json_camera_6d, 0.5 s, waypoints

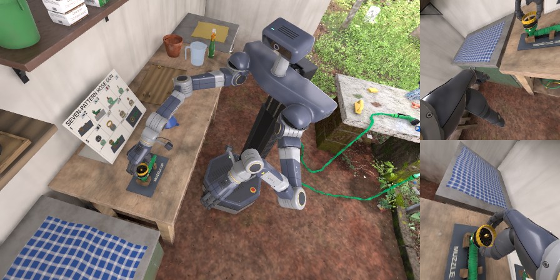R -310 127 918, -16 62 76, -63 53 -57, 53, tips 15 12 125, 24 80 125, 6 80 125, -10 43 56, -22 42 51. L 21 224 849, -11 59 80, 86 -35 37, 96, tips 15 12 123, 21 -106 124, 4 -106 125, -13 -107 122, -28 -104 102. Base. Camera 982, 11 -59 -80
{"right": {"position": [-0.310, 0.127, 0.918], "rotation": [0.763, 0.572, -0.303, -0.626, 0.534, -0.569], "gripper": 0.053, "thumb": [0.015, 0.012, 0.125], "index": [0.024, 0.080, 0.125], "middle": [0.006, 0.080, 0.125], "ring": [-0.010, 0.043, 0.056], "little": [-0.022, 0.042, 0.051]}, "left": {"position": [0.021, 0.224, 0.849], "rotation": [-0.500, -0.731, 0.464, 0.859, -0.350, 0.374], "gripper": 0.096, "thumb": [0.015, 0.012, 0.123], "index": [0.021, -0.106, 0.124], "middle": [0.004, -0.106, 0.125], "ring": [-0.013, -0.107, 0.122], "little": [-0.028, -0.104, 0.102]}, "base": [0.000, 0.000, 0.000]}

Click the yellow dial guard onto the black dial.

{"right": {"position": [-0.310, 0.128, 0.925], "rotation": [0.763, 0.569, -0.307, -0.612, 0.483, -0.626], "gripper": 0.039, "thumb": [0.016, 0.028, 0.123], "index": [0.024, 0.073, 0.125], "middle": [0.006, 0.072, 0.124], "ring": [-0.010, 0.042, 0.056], "little": [-0.022, 0.042, 0.051]}, "left": {"position": [0.021, 0.223, 0.849], "rotation": [-0.501, -0.730, 0.465, 0.859, -0.350, 0.375], "gripper": 0.096, "thumb": [0.015, 0.012, 0.123], "index": [0.021, -0.106, 0.124], "middle": [0.004, -0.106, 0.125], "ring": [-0.013, -0.107, 0.122], "little": [-0.028, -0.104, 0.102]}, "base": [0.000, 0.000, 0.000]}
